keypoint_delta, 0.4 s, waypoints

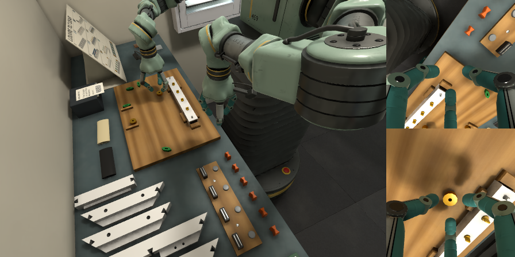R -195 542 694, 0 100 0, 93 0 37, 40, tips 0 -28 147, 24 14 146, -24 14 146. L 39 464 437, 0 100 0, 1 0 -100, 39, tips 0 28 147, 24 -13 147, -24 -14 147. Base. Camera 1368, -6 77 64, 100 8 0

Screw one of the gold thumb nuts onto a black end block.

R500528499504500502496500498t500501500i500500500m500500500 L500500500500500495500500504t500500500i500500500m500500500 B500500500
